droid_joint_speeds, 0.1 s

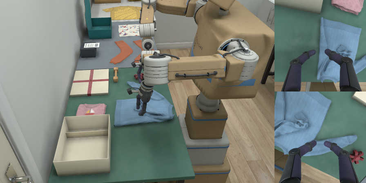R joints 98 21 -117 114 -58 -11 -120, 355 -148 901, 13 12 -98, 49 -87 -4, 20, tips 0 -19 146, 0 18 146. L joints 93 11 -109 107 -68 -16 -72, 377 101 908, 23 -7 -97, 22 -97 12, 25, tips 0 21 146, 0 -20 147. Torso joints 555. Base. Camera 392 987 1694, -1 -80 -60, -100 2 -1

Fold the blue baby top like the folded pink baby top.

[0.20, -0.29, -0.20, -0.16, 0.30, 0.21, -0.53, 0.82, 0.000, 0.000, 0.000, 0.000, 0.000, 0.000, 0.10, 0.26, -0.04, 0.01, 0.12, -0.02, -0.48, 0.80, 0.000, 0.000, 0.000, 0.000, 0.000, 0.000, -0.013, 0.000, 0.000, 0.00]
